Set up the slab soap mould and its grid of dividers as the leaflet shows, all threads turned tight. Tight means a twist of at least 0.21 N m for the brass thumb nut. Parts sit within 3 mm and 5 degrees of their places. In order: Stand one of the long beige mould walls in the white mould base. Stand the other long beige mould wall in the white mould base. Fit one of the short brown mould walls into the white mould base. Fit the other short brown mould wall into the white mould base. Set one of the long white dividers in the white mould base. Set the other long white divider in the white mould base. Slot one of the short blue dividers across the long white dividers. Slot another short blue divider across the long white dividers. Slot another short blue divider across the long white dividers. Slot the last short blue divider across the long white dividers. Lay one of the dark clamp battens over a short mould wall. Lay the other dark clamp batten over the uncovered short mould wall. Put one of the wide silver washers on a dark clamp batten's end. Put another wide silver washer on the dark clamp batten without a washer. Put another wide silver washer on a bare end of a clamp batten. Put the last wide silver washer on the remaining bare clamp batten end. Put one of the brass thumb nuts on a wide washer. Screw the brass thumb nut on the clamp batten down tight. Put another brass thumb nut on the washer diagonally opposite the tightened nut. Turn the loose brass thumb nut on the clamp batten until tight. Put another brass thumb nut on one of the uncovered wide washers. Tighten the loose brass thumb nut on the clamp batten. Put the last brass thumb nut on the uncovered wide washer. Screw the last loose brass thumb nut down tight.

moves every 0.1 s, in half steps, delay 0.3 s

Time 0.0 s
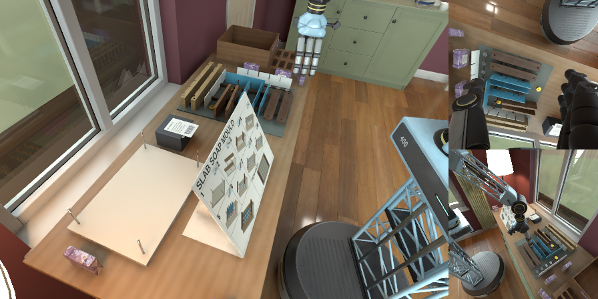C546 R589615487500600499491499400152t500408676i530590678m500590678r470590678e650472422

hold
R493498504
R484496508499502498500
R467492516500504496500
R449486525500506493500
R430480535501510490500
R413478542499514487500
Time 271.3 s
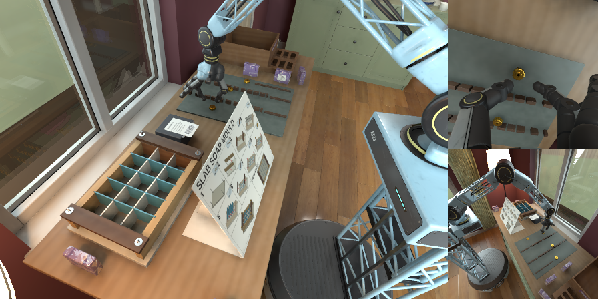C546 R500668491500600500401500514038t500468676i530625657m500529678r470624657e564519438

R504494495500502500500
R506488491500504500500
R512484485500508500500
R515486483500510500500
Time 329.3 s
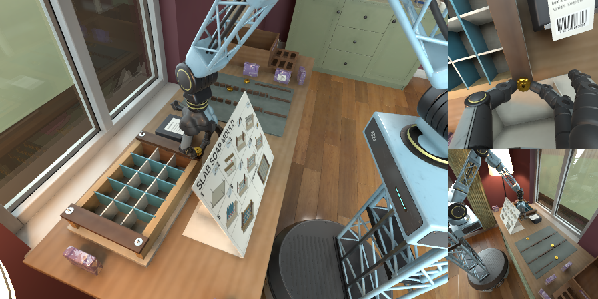C546 R493655397500600500570499571022t500477675i530596676m500522677r470595676e547495349

R500500500500500500500
hold
hold
hold
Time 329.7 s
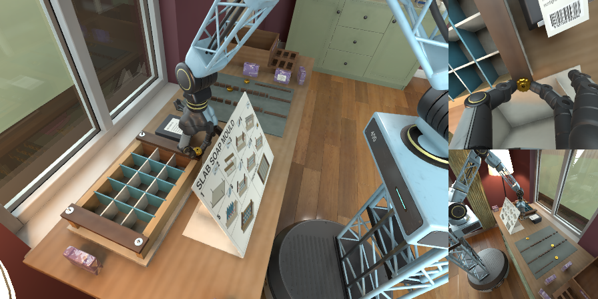C546 R493655397500600500572500569022t500477675i530596676m500522677r470595676e548495349

R498498501500494500500t500523490i500499500m500465484
R497498502500482500500t500510497m500484495
R497498502501450502500t500499500i500501500m500499500
R497498502501416502500i500501500m500500499
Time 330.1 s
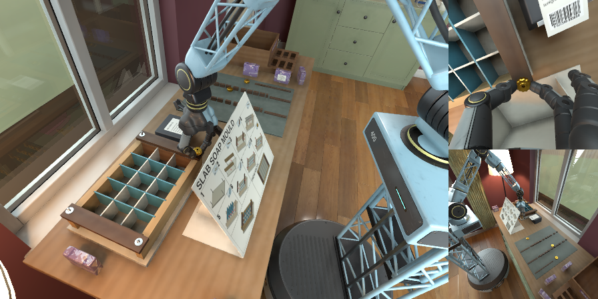C546 R493655397500600500571500570022t500476675i530595676m500522677r470595676e547495349

R497498502500398500500t500499500m500500499
R497500502500394500500
R500500500500394500500t500498500m500501500
R503500501500396500500t500496499m500503500
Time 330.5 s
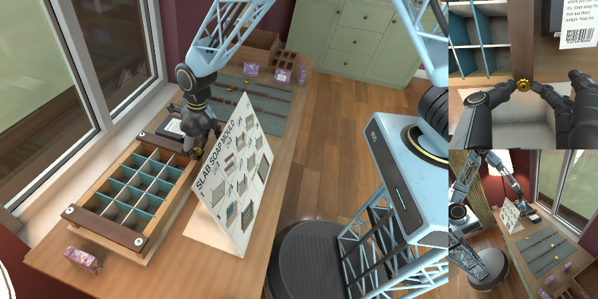C546 R492655398500600501528499596027t500474676i530596676m500524678r470595676e549493356

R501500502499396498500t500496499
R501498502499396498500i500503498m500502500r500504498
R500498500500396500500t500498500i500516491r500515492
R500500500500398500500i500520489r500520488
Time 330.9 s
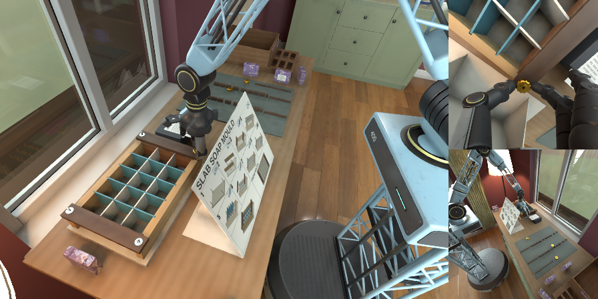C546 R492655398500600501453500588032t500471675i530596676m500527678r470595676e552491368

R500500500500398500500i500519488r500519488
R499500503500396500500i500513490m500501501r500515489
R501500502500396500500i500505496
R501500502500396500500i500505496m500501500r500506495
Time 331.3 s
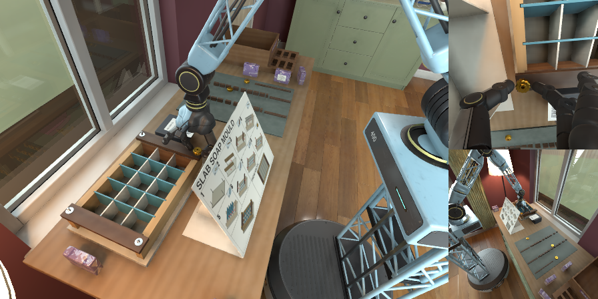C546 R492655398500600500405500532034t500470675i530616664m500527678r470614665e555489378

R500500500500398500500i500505496
R501500502500404500500i500505496
R500500500500438500500r500501499
hold
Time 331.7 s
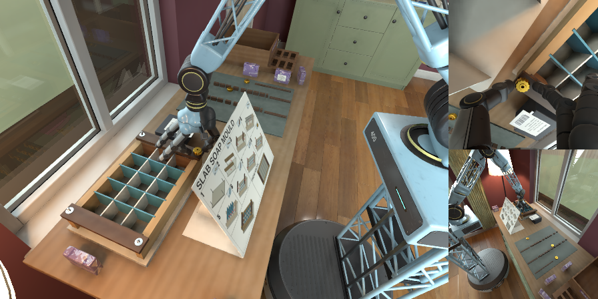C546 R492655398499600500406500466035t500470675i530620661m500528678r470623658e557490387

hold
Ri500501499
Rt500500501m500499500
R501500502502504499500t500503501m500496500
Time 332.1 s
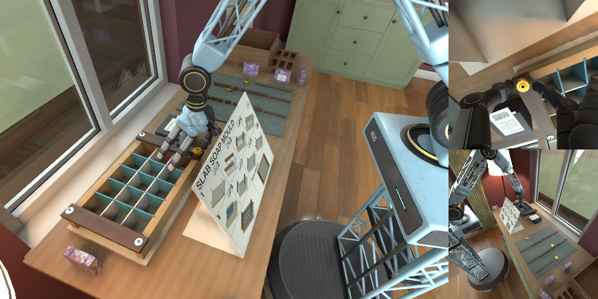C546 R492655398499600500425500434035t500470675i530624657m500529678r470624657e559490394

R501500502501514497500
R500500500499550498500t500505500m500496500
R501500497500584500500t500505500m500496500
R501498497501588502500t500505500m500495500
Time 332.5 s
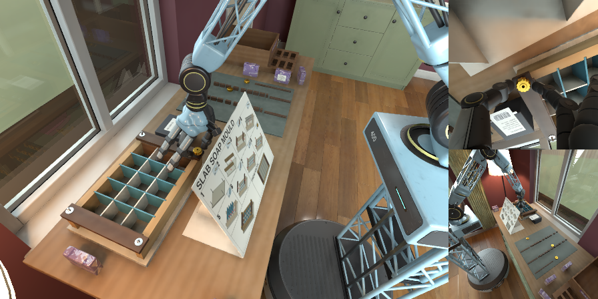C546 R492655398500600500422500438031t500471676i530625657m500526678r470624657e558490393

R501498497500576500500t500501500m500499500
R500500500500568500500t500511496i500496503m500485495r500497503
R500500500500564500500t500521491i500493506m500470486r500494505
R501500497500564500500t500529487i500493506m500460479r500493506
